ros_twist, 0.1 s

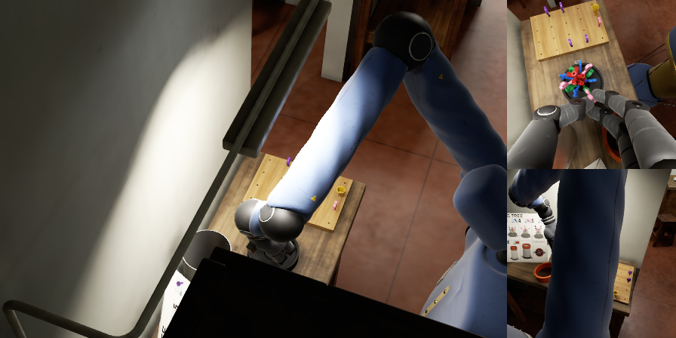R 541 97 121, -1 -39 -92, -98 18 -7, 0, tips 0 -7 174, 15 9 178, -15 2 175. Camera 110 1013 1655, 30 -56 -78, -87 -49 2

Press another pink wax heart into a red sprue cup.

twist: {linear: {x: 0.010, y: -0.027, z: -0.032}, angular: {x: 0.00, y: 0.00, z: 0.00}}
gripper: {position: 0.000}
thumb: {thumb_x: 0.000, thumb_y: 0.000, thumb_z: 0.000}
index: {index_x: 0.000, index_y: 0.000, index_z: 0.000}
middle: {middle_x: 0.000, middle_y: 0.000, middle_z: 0.000}
